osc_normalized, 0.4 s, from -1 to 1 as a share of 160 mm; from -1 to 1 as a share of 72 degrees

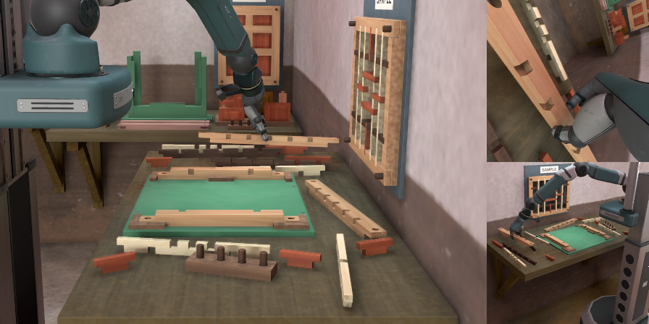R 435 607 69, 40 -14 -91, -5 98 -18, 13, tips 16 27 124, 17 66 125, 6 44 63. Base. Camera 336 -1197 413, 2 97 -22, 100 -2 1

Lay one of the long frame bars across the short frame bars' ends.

[-0.007, -0.022, 0.225, 0.000, 0.000, -0.007, 1.00, 0.000, 0.000, 0.000, 0.000, 0.000, 0.000, 0.000, 0.000, 0.000, 0.000, 0.000, 0.000]
